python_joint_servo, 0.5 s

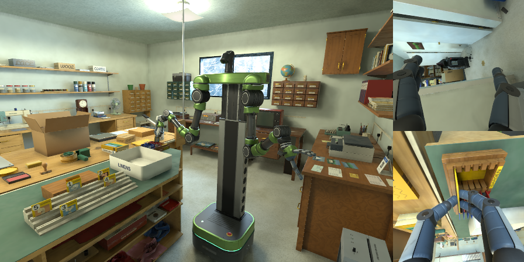R joints 90 8 120 21 -90 -168, 175 -654 113, 40 8 -91, -8 100 6, 0, tips 0 -8 145, 12 7 146, -12 7 146. L joints 56 0 133 0 -101 0, 369 636 196, 55 78 -31, -18 -25 -95, 126, tips 0 75 145, 12 -74 147, -12 -74 147. Torso joints 612. Base. Camera 1480 767 587, -79 -58 -22, -59 80 1
right.servo_j([1.576, 0.139, 2.101, 0.373, -1.576, -2.929])
right.gripper.move(0.000)
right.move_thumb(0.000, -0.008, 0.145)
right.move_index(0.012, 0.007, 0.146)
right.move_middle(-0.012, 0.007, 0.146)
left.servo_j([0.969, 0.000, 2.315, 0.005, -1.756, -0.007])
left.gripper.move(0.126)
left.move_thumb(0.000, 0.075, 0.145)
left.move_index(0.012, -0.074, 0.147)
left.move_middle(-0.012, -0.074, 0.147)
torso.move(0.612)
base.move(0.000, 0.000, 0.000)

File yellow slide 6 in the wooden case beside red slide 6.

right.servo_j([1.501, 0.115, 2.076, 0.245, -1.528, -2.947])
right.move_thumb(0.000, 0.000, 0.141)
right.move_index(0.012, 0.001, 0.143)
right.move_middle(-0.012, -0.001, 0.143)
